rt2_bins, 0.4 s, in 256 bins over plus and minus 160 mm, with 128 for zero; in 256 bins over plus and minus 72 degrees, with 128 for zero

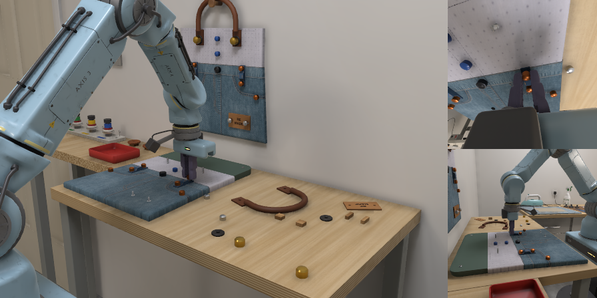R 576 76 39, 0 0 -100, -1 -100 0, 12. Camera -172 -667 393, 74 62 -27, 64 -77 -1

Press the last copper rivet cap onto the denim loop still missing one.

0 128 128 118 128 128 128 253
